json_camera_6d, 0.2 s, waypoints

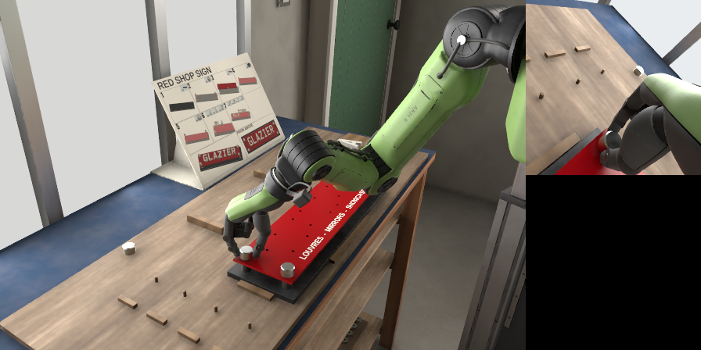R -30 140 852, -1 89 45, -99 -8 14, 9, tips 13 31 125, 17 64 125, 7 45 69, -10 42 62. Base. Camera 579, 1 -89 -45
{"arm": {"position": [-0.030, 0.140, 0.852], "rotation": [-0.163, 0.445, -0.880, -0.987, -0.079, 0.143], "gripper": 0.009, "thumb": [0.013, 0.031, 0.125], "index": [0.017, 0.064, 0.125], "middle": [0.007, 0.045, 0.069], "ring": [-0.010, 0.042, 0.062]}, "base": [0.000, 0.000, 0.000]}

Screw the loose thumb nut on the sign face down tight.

{"arm": {"position": [-0.029, 0.139, 0.851], "rotation": [-0.173, 0.446, -0.878, -0.985, -0.083, 0.152], "gripper": 0.006, "thumb": [0.017, 0.031, 0.124], "index": [0.015, 0.065, 0.125], "middle": [0.007, 0.045, 0.068], "ring": [-0.010, 0.042, 0.061]}, "base": [0.000, 0.000, 0.000]}
